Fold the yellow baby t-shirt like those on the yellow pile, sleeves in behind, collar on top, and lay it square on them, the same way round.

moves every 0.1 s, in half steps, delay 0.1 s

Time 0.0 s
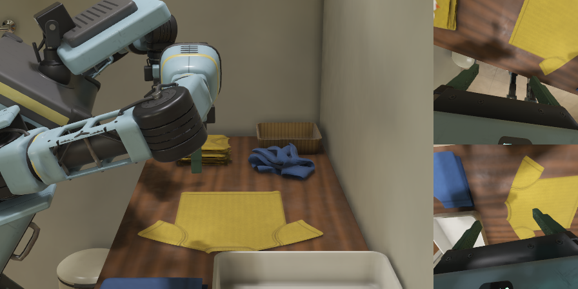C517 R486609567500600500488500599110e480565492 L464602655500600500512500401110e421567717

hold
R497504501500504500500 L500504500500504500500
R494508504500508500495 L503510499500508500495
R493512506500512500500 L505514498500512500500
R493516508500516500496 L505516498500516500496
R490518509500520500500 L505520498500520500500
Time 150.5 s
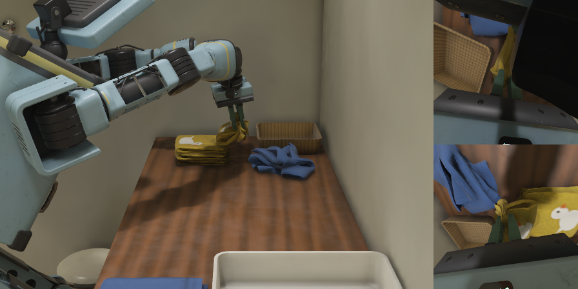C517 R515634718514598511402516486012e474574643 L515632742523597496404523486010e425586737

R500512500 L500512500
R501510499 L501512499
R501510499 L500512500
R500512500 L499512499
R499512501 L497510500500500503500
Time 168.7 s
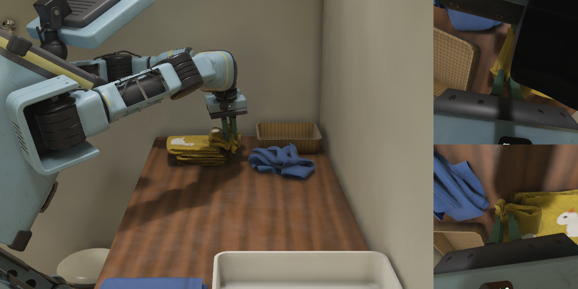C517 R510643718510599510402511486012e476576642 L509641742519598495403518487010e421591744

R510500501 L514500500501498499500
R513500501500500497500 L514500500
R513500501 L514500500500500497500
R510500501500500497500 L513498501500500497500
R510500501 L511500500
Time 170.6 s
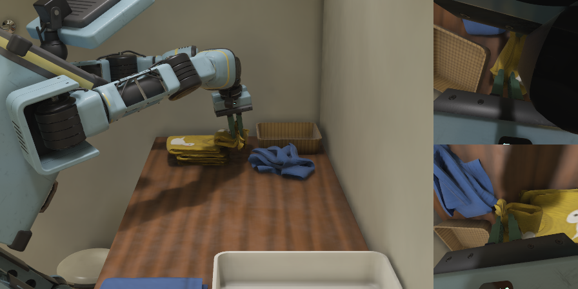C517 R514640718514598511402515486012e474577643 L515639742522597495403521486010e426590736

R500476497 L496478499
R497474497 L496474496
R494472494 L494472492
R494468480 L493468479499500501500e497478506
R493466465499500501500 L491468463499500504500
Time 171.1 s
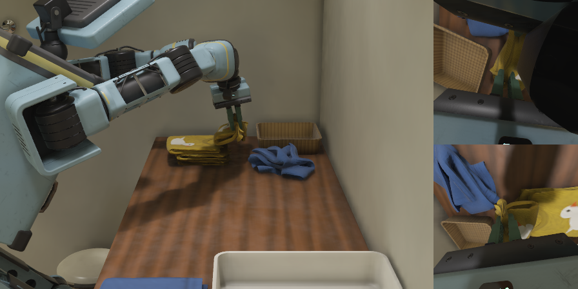C517 R514633717515598511402517486012e475572641 L513632740522598495403521486010e425586738

R491474449499500504500e524454448 L490474451500500506500
R490484442499500507500e524456442 L488484443499500507500
R490492436499500507500 L488492438499500507500
R490498434499500507500 L487498431499500507500
R490500428497500508500 L488500427499500507500
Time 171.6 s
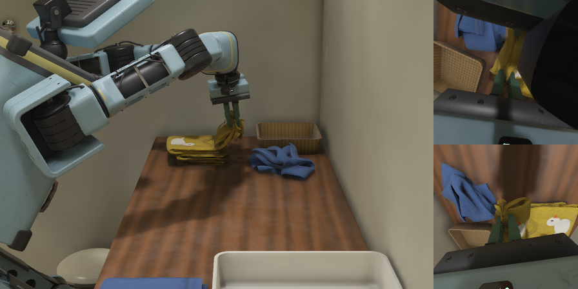C517 R511628703511599511402512486012e481560627 L510627726516599495402516486010e425582737

R490500428497500508500 L488500427497500508500
R490500434497498508500 L488500435497500508500
R490500442499500510500 L488502443497500508500
R490506451499500510500 L488506452499500510500
R491510458499500507500 L490510456500500508500e508498477
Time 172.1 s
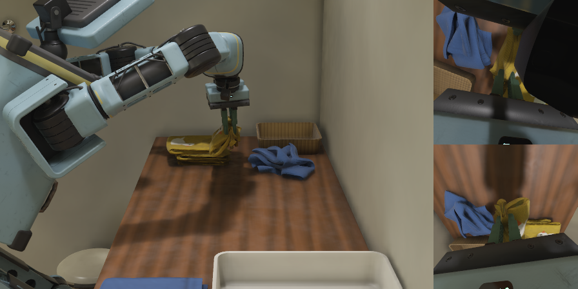C517 R508628685503600509401504486012e486556609 L507627708509599493401508486010e428583732

R491514463499500507500 L490514462499500507500e510500482
R493516468499500507500 L490516468499500507500e508502483
R493518473499500507500 L491518475499500507500e506508486
R494518477499500507500 L494516477499500507500
R494516480 L496514482
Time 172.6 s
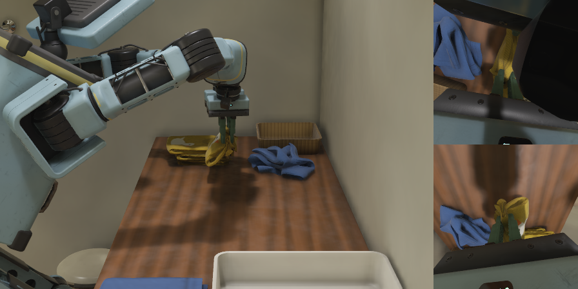C517 R505632676496600509401497486012e489557600 L505631699502600493401501486010e430583726

R494512486499500504500 L494514486499500504500
R497506494 L496508493
hold
R500500500 L500500500
hold
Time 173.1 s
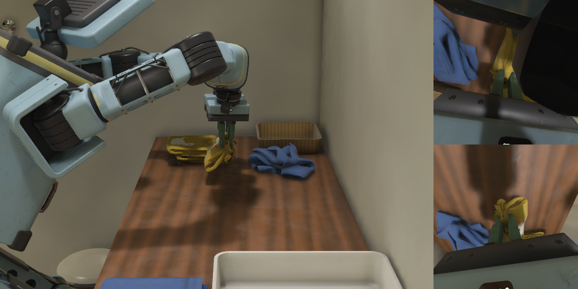C517 R504635674494599508401495486012e490558598 L504633697500600492401499486010e431585724

hold
hold
hold
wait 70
R500510500500500497500 L500508500501500496500
R500522500501498493500 L499518499501500493500
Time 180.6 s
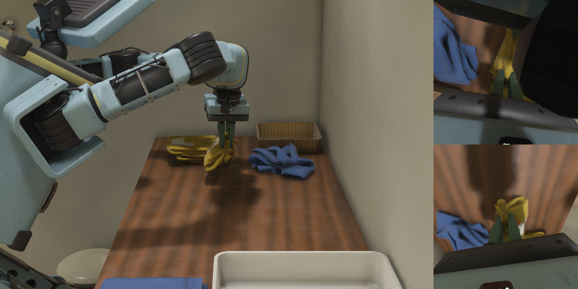C517 R504635674494599508401495486012e490558598 L504633697500600492401499486010e431585724

R497528500501500493500 L497526500501500493500
R497528500501500493500 L494526500500500494500
R494528500 L493528499500500494500
R492528500500500497500 L490528499
R487530499 L484528499
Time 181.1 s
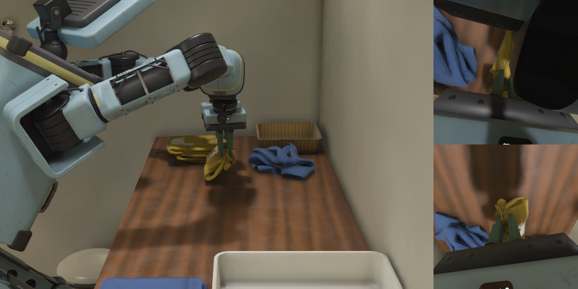C517 R503641674499600509401501486012e490559598 L503640696506600493401505486010e429589730

R482530499501500501500 L480528500500500503500
R477524500500500503500 L477526500500500506500
R475518500500500506500 L475520500499500507500
R470514499497500508500 L470514502497500508500e493502516
R467512499499500510500 L467512499499500510500
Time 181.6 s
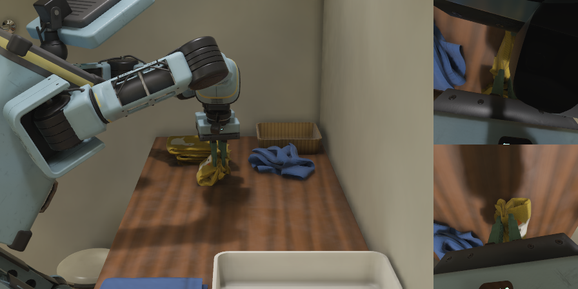C517 R498648673498600509401499486012e491561599 L498647696504600493401503486010e427593735

R467510499499500507500 L467510499500500508500
R469510500499500507500 L467510499499500507500
R467510502e496492510 L467508499
R469510500500500503500e489478517 L469508500499500504500
R470508499e483468520 L470508502
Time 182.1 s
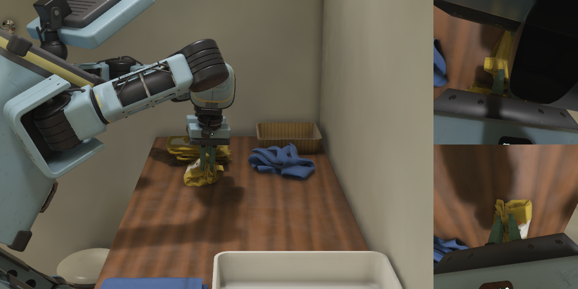C517 R489651673491599508401492486012e491562601 L489649696498600492401496486010e424594740

R473508499500500503500e480468526 L472508500
R476506502e480470523 L475506500
R480504500e485478518 L477506500
R487504499 L487504499
hold
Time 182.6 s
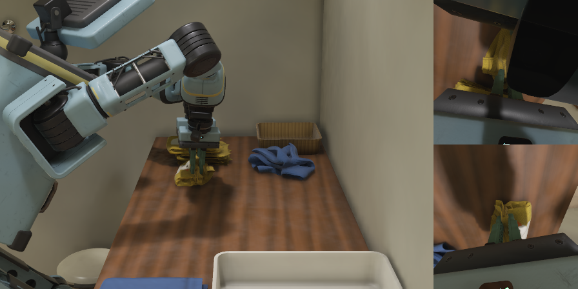C517 R482653674490599508401491486012e486554607 L482651697496600492401495486010e420595745

hold
hold
hold
R501500501 L501500501 B499500500
R506500503 L506500503 B497500500
R510500504 L510500504 B495500500
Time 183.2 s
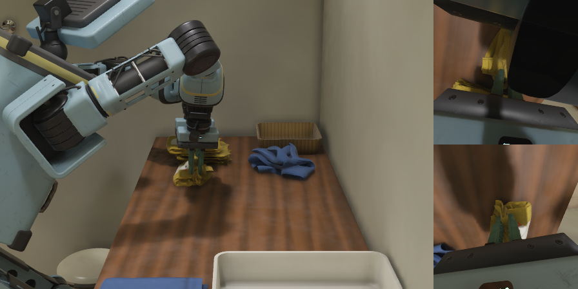C517 R482653674490599508401491486012e486554607 L482651696496600492401495486010e420595745

R511498506 L511500506 B493501500
R514500508 L516500507 B491501500
R518500510 L518500510 B490501500
R521500510 L521502510 B488501500
R523500511 L526502511 B487501500
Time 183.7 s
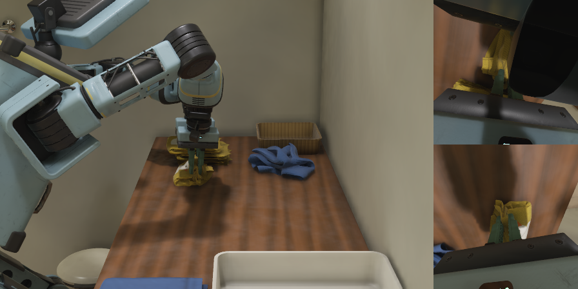C517 R482653674490599508401491486012e483555606 L482651697496600491401495486010e418595742

R524500513 L526500514 B486501500
R526498514 L527500513 B485501500
R527500515 L528500514 B484501500
R528500514 L528500514 B484501500
R528500514 L528500514 B484501500
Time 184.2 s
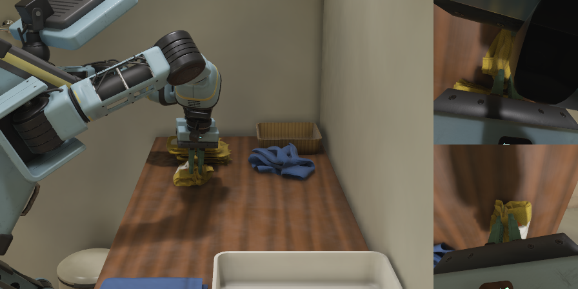C517 R482653674490599507401491486012e477559604 L482652697496600491401495486010e414595733

R528500514 L528502514 B485501499
R528500514 L528500514 B485501499
R527500513 L528500511 B485501500
R523500511 L526500511 B486501500
R520498511 L523500511 B488501500
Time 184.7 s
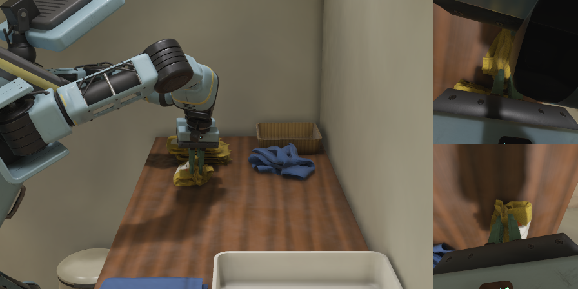C517 R482653673490599508401491486012e470563603 L482652696496600491401495486010e410595722

R520500511 L520502511 B489501500
R518502510 L518502510 B491500500
R513500507 L514500506 B492500500
R510500504 L511500506 B494500500
R507500504 L507500504 B496501500
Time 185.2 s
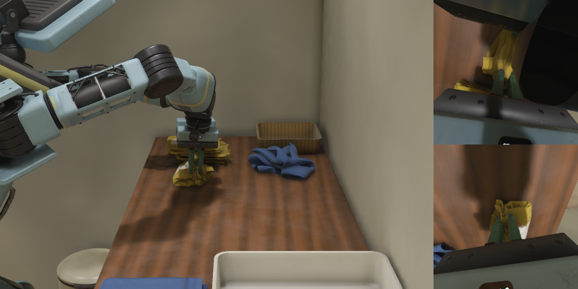C517 R482653673490599507401491486012e465566603 L482651696496600491401495486010e408595712

hold
hold
hold
hold
hold
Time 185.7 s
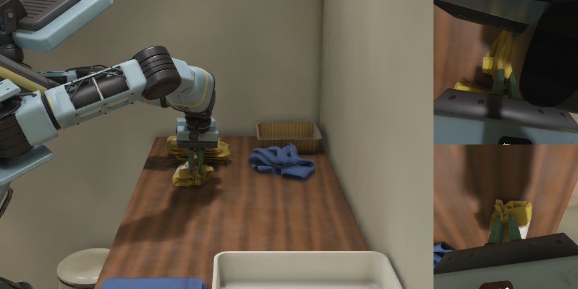C517 R482653674490599507401491486012e464567604 L482651696496600491401495486010e407595710

R492500500 L492500500
R483500500 L483500500
R477500500500500497500 L477500500
R475500497 L473500499500500497500
R472500497 L469502500
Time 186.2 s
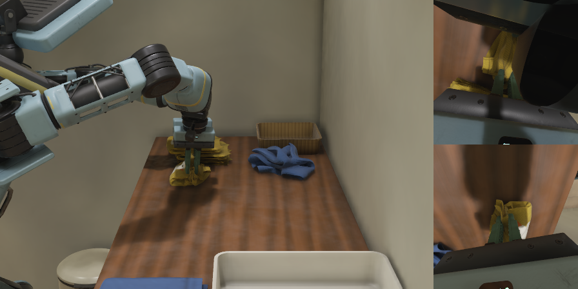C517 R479653674491599508401492486012e464565603 L479651696496600491401495486010e405595716

R470500499500498500500 L466502500
R466500500 L465500499500500500500
R462502499500500497500 L462500499
R458502497 L456500499499500499500
R455500500 L455502500
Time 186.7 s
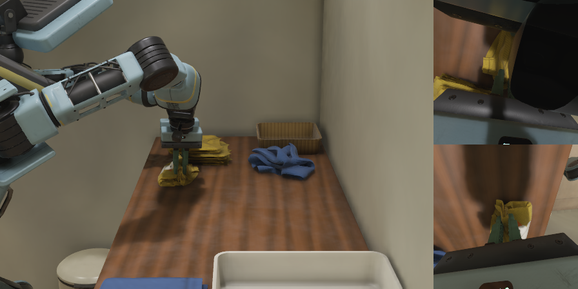C517 R470653673493599508401494486012e462561603 L470652696498600492401497486010e399596729

R458502500500500500500 L458502500e471496538
R463504500 L462502499500500500500
R473504499 L473504499
R483506497 L484506499
R492508500 L492508500
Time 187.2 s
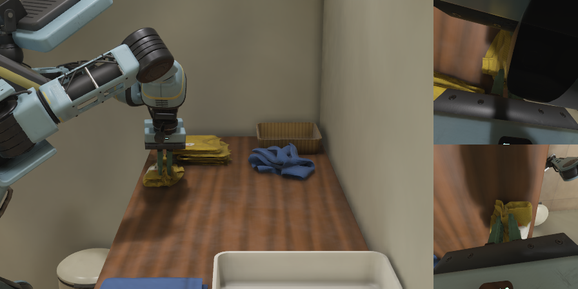C517 R460654673494599508401495486012e460557605 L459652696500600492401499486010e392596739

R497510500e494498511 L497512500
R500512500e496500510 L500514500
R504512501e499504507 L503514500
R507514501e503510503 L507514501
R508512500e504510501 L508514500
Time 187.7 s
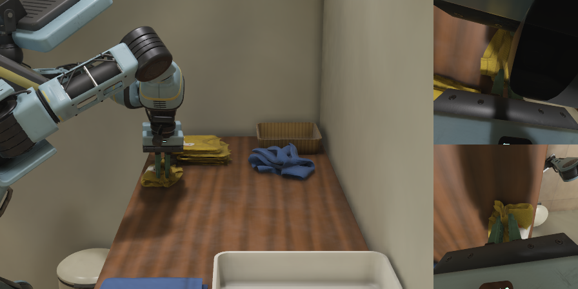C517 R459656673493599508401495486012e459557607 L459654696500600492401499486010e392598739

Re503506500 L506512500
R503506500
hold
hold
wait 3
R501504499499500499510 L501506501500500500510
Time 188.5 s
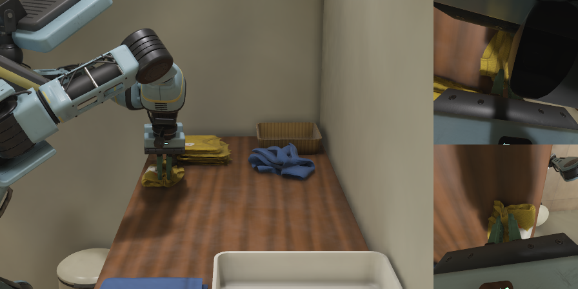C517 R460657673493599508401494486012e459558607 L460655696500600492401499486010e392598738

R501504499499500499506 L499504501500500500506
R499504499500500500504 L497502503500500500504
R497502500 L497500500
R497502500500500500508 L497500500500500500512
R496502501 L497502500
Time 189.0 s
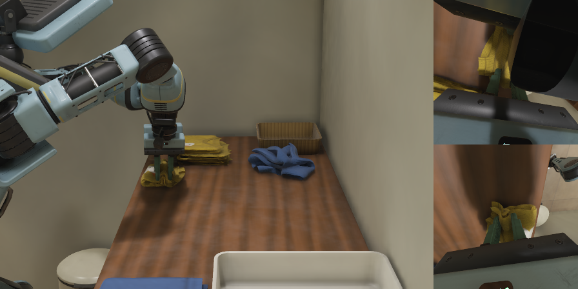C517 R460657673494599508401495486023e459557607 L459655696500600492401499486023e392598739

R496502501500500500506 L497502500500500500507
R497502500 L497500500
R497500500500500500505 L497500500500500500506
R497500500 L497500500
R497502500500500500506 L496500501500500500507
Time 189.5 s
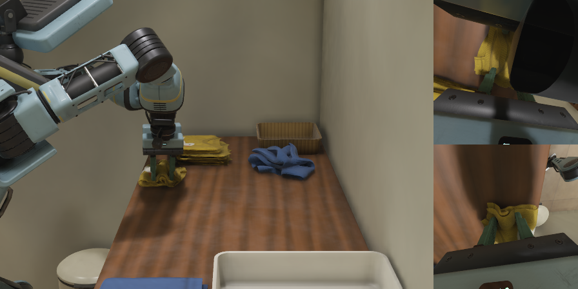C517 R459658673494599508401495486040e459557607 L458655696500600492401499486042e391598739

R497502500 L496500501
R496500499500498500506 L497500500500500500506
R494500500 L496502499
R497502500500500500506 L496502499500500500507
R497502500 L497500500
